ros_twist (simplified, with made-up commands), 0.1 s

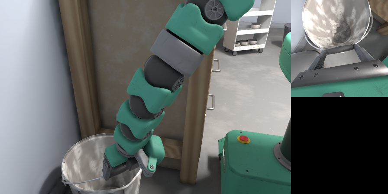R 574 282 327, 29 -24 -92, -65 -76 -1, 90. Camera 381 741 827, 23 -85 -48, -97 -25 0

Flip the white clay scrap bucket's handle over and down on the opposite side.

twist: {linear: {x: -0.038, y: 0.024, z: -0.134}, angular: {x: 0.00, y: 0.00, z: 0.00}}
gripper: {position: 0.088}
